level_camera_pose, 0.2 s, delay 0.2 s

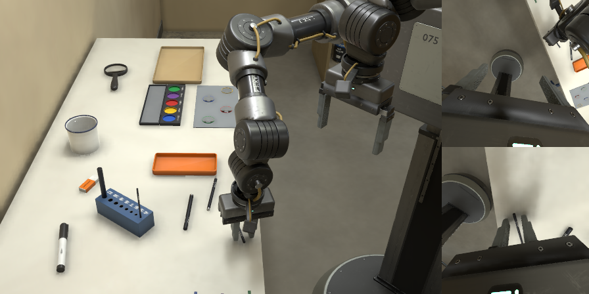R 53 814 799, -3 99 14, -97 0 -24, 26. L 240 521 768, 0 100 0, -70 0 71, 110. Camera 834, 0 58 81, 100 0 0
R513704450497599514403500476026 L560630442500600500430500571110

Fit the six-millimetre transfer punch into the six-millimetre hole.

R513705450
